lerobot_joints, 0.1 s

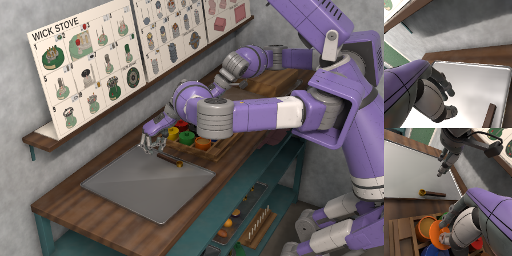R joints 105 22 -75 111 55 -76 41, 481 80 103, -1 0 -100, 71 71 -1, 6, tips 15 32 124, 25 53 126, 6 54 125, -10 43 56. L joints 132 53 -110 107 55 -84 104, 567 279 78, 0 -1 -100, -71 -70 0, 18, tips 15 -31 125, 24 -63 125, 6 -63 125, -10 -40 66. Torso joints 350. Base. Camera -150 1377 924, 40 -76 -51, -88 -47 1
{"right_j1.pos": 105.5, "right_j2.pos": 21.9, "right_j3.pos": -74.5, "right_j4.pos": 111.2, "right_j5.pos": 55.1, "right_j6.pos": -75.6, "right_j7.pos": 41.1, "right_grip.pos": 7, "right_thumb_x.pos": 15.3, "right_thumb_y.pos": 32.1, "right_thumb_z.pos": 124.1, "right_index_x.pos": 24.9, "right_index_y.pos": 52.8, "right_index_z.pos": 125.9, "right_middle_x.pos": 6.4, "right_middle_y.pos": 54.1, "right_middle_z.pos": 125.3, "right_ring_x.pos": -10.0, "right_ring_y.pos": 43.1, "right_ring_z.pos": 55.5, "left_j1.pos": 131.7, "left_j2.pos": 52.7, "left_j3.pos": -109.9, "left_j4.pos": 107.0, "left_j5.pos": 55.4, "left_j6.pos": -83.5, "left_j7.pos": 104.0, "left_grip.pos": 18, "left_thumb_x.pos": 15.1, "left_thumb_y.pos": -30.6, "left_thumb_z.pos": 124.5, "left_index_x.pos": 23.9, "left_index_y.pos": -63.1, "left_index_z.pos": 125.2, "left_middle_x.pos": 6.1, "left_middle_y.pos": -63.3, "left_middle_z.pos": 125.2, "left_ring_x.pos": -10.2, "left_ring_y.pos": -40.4, "left_ring_z.pos": 66.1, "t1.pos": 349.9, "forward.pos": 0.0, "left.pos": 0.0, "turn_left.pos": 0.0}

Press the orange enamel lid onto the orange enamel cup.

{"right_j1.pos": 104.3, "right_j2.pos": 17.5, "right_j3.pos": -76.0, "right_j4.pos": 108.4, "right_j5.pos": 51.8, "right_j6.pos": -75.2, "right_j7.pos": 42.7, "right_grip.pos": 0, "right_thumb_x.pos": 17.0, "right_thumb_y.pos": 49.2, "right_thumb_z.pos": 118.3, "right_index_x.pos": 22.0, "right_index_y.pos": 43.7, "right_index_z.pos": 122.4, "right_middle_x.pos": 5.7, "right_middle_y.pos": 46.0, "right_middle_z.pos": 121.2, "right_ring_x.pos": -10.0, "right_ring_y.pos": 42.2, "right_ring_z.pos": 56.1, "left_j1.pos": 130.7, "left_j2.pos": 50.7, "left_j3.pos": -108.9, "left_j4.pos": 102.8, "left_j5.pos": 57.1, "left_j6.pos": -87.5, "left_j7.pos": 108.9, "left_grip.pos": 18, "left_thumb_x.pos": 15.5, "left_thumb_y.pos": -30.2, "left_thumb_z.pos": 124.3, "left_index_x.pos": 23.9, "left_index_y.pos": -63.2, "left_index_z.pos": 125.3, "left_middle_x.pos": 6.1, "left_middle_y.pos": -63.4, "left_middle_z.pos": 124.8, "left_ring_x.pos": -10.2, "left_ring_y.pos": -39.8, "left_ring_z.pos": 66.3, "t1.pos": 349.9, "forward.pos": 0.0, "left.pos": -0.2, "turn_left.pos": 0.0}
